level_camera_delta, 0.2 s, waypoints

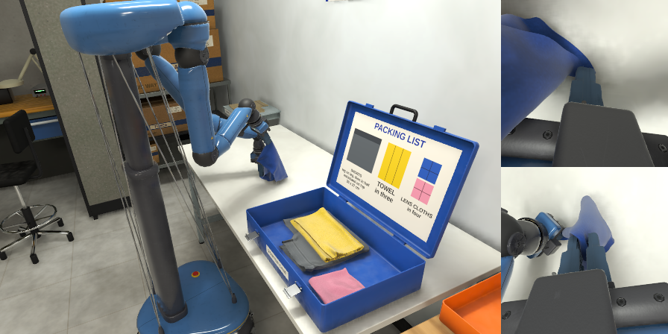R 38 605 1539, 37 87 34, 55 8 -83, 11. L 1 837 1656, 1 100 -1, -94 1 34, 0. Base. Camera 850, -3 43 90, 100 7 0

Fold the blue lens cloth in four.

R501500501500500500495 L501504499500500500503 B500500500
